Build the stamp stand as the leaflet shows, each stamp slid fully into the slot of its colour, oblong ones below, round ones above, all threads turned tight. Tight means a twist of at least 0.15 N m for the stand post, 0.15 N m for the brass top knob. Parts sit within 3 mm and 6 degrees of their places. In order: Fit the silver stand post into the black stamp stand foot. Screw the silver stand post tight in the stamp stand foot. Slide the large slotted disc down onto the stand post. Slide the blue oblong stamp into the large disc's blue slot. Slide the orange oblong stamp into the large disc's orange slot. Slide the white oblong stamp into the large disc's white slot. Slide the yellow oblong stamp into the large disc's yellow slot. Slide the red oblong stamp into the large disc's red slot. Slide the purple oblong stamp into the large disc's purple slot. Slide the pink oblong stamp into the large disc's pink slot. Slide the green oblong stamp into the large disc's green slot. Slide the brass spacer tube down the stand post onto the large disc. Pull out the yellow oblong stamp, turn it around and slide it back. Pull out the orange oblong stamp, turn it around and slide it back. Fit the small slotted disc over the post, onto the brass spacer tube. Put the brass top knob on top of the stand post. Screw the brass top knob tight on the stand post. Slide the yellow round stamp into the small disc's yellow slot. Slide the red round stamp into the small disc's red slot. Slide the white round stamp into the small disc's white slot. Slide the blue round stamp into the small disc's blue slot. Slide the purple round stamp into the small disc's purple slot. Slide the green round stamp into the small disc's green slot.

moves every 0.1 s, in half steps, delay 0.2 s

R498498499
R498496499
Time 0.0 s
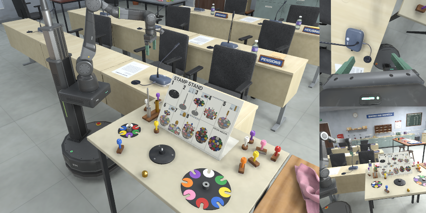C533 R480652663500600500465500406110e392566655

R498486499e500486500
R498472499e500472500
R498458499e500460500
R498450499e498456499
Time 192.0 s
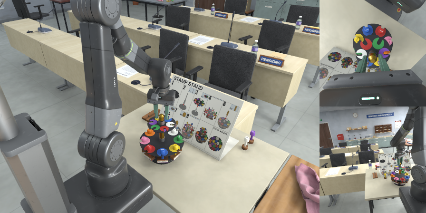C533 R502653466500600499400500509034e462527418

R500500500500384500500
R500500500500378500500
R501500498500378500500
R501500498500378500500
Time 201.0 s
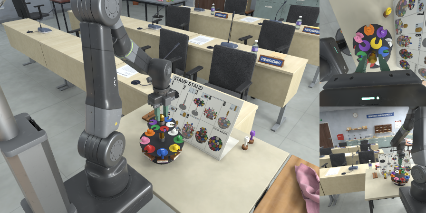C533 R502654466499600500560500580034e462527418

R498498499500376500500
R501500498502378501500
R501500498502382501500
R501500498500404500500
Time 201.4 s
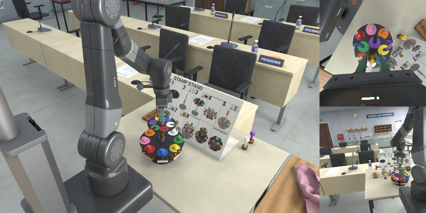C533 R502654466499600499474500597034e462527418

R498498499500430500466
R498498499500462500500
hold
R500500500500498500500
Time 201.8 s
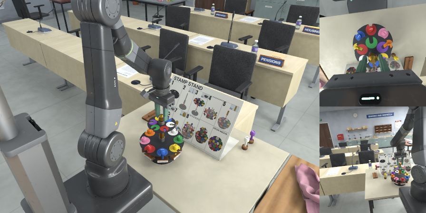C533 R502654466499600499422500562034e462527418

R500500500500504500500
R500500500500526500500
R500500500500552500500
R500500500500584500500
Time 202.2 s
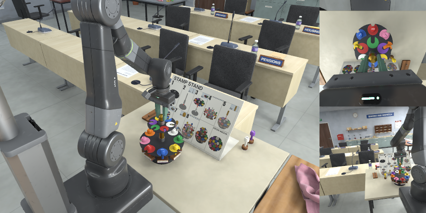C533 R502654466500600499422500563025e462527418

R500500500500608500500
R500500500500620500500
R500500500500622500500
R500500500500622500500
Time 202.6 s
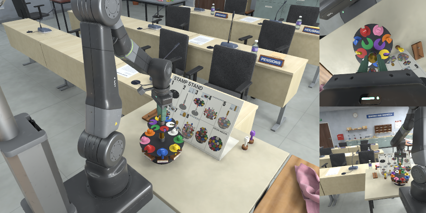C533 R502654466499600500477500597025e462527418

R500500500500622500500
R500500500500622500500
R500500500500622500500
R500500500500622500500
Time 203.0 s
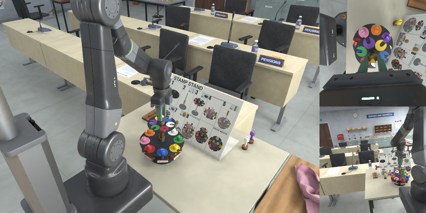C533 R502654466499600500562500579025e462527418

R500500500500624500500
R500500500500624500500
R500500500500622500500
R500500500500622500500
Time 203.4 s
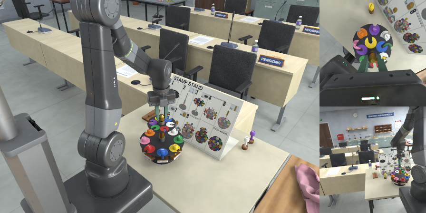C533 R502654466500600501600500500025e462527418

R500500500500622500500
R500500500500622500500
R500500500500622500500
R500500500500624500500
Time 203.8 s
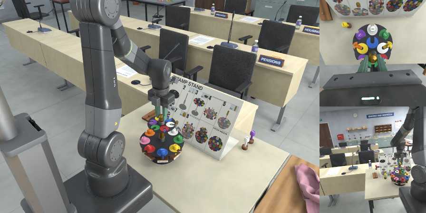C533 R502654466501600500563500422025e462527418

R500500500500624500500
R500500500500622500500
R500500500500622500500
R500500500500622500500
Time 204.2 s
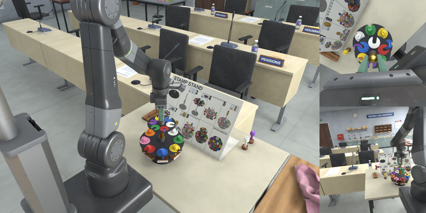C533 R502654466501600500478500402025e462527418

R500500500502622501500
R500500500502622501500
R500500500500618500500
R500500500500598500500
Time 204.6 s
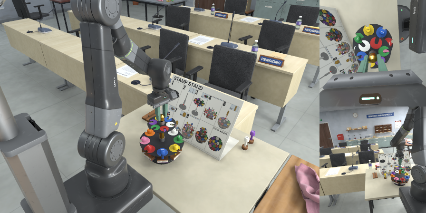C533 R502654466500600500410500456025e462527418

R500500500500572500500
R500500500500540500500
hold
hold
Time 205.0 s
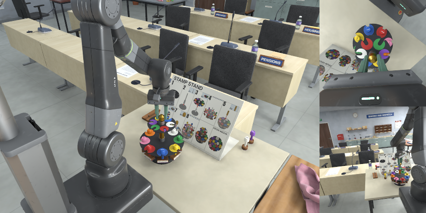C533 R502654466500600499402500519025e462527418

hold
R500500500500500500510
R500500500500500500509
hold
hold
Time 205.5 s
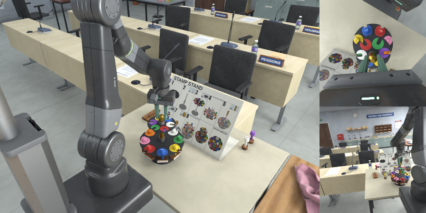C533 R502654466500600499402500521025e462527418

hold
hold
R499500498500486500500
R499500498500462500500
R500500500500432500500
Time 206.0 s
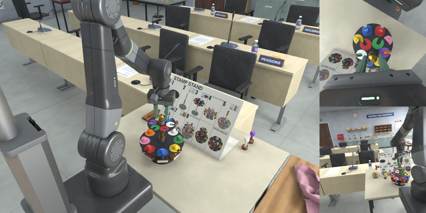C533 R502654466500600499402500520034e462527419

R500500500500402500500
R500500500500384500500
R501498498500378500500
R501498498500378500500
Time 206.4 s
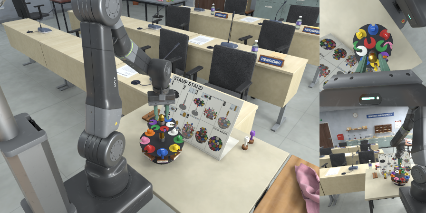C533 R502654466500600499407500464034e462527419

R501500498500378500500
R500500500500378500500
R500500500500378500500
R498500499500378500500
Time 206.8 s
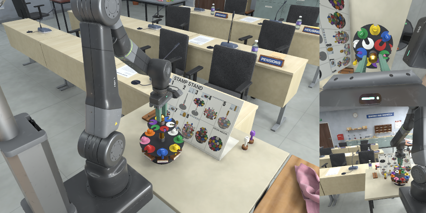C533 R502654466501600500470500405034e462527418

R499500498499378502500
R501498498500378500500
R500500500500378500500
R498500499500378500500
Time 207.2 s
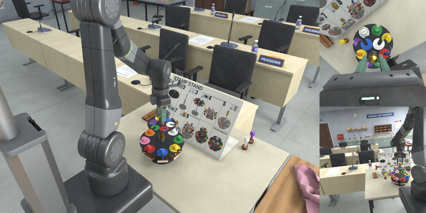C533 R502654466500600501565500424034e462527418

R500500500500378500500
R501498498500376500500
R501500498500376500500
R500500500500378500500
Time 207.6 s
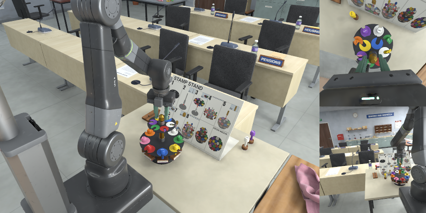C533 R502654466500600501600500492034e462527418

R500500500500378500500
R500498500501378498500
R501498498501378498500
R499500498500378500500
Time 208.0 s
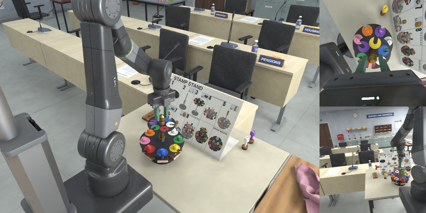C533 R502654466499600500568501573034e462527418

R498500499500378500500
R500500500500378500500
R501498498500378500500
R501500498500390500500
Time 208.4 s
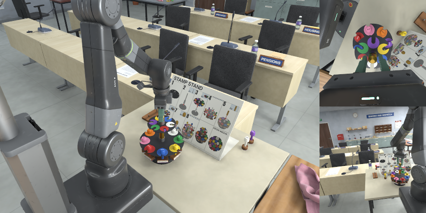C533 R502654466500600500485500599034e462527419

R500500500500414500500
R498500499500446500466
R500498500500476500500
hold
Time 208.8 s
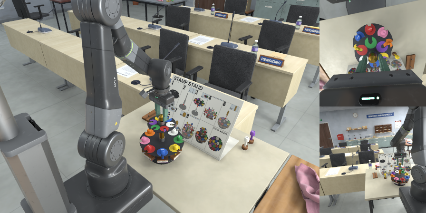C533 R502654466500600499424501565034e462527419

hold
hold
hold
R498500499500514500500
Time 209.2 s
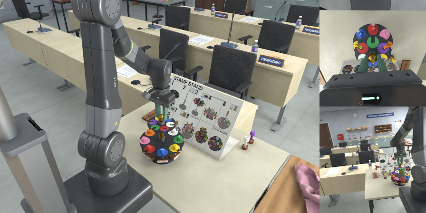C533 R502654466500600499420500560025e462527419

R498500499500538500500
R498500499502568501500
R498500499502596501500
R498500499500614500500
